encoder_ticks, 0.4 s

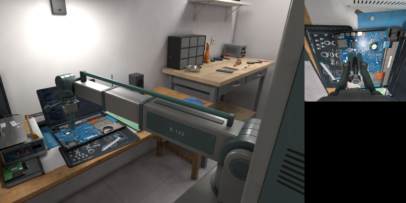R joints -12 93 158 159 2 -91 104, 813 167 92, 1 3 -100, 100 -3 1, 9. Torso joints 543. Base. Camera -76 458 576, 67 -63 -38, -68 -73 1
1913,3102,158,159,2066,1007,3230,9,543,0,0,2048

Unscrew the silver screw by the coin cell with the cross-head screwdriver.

1910,3102,158,159,2047,1016,3877,0,543,0,0,2048
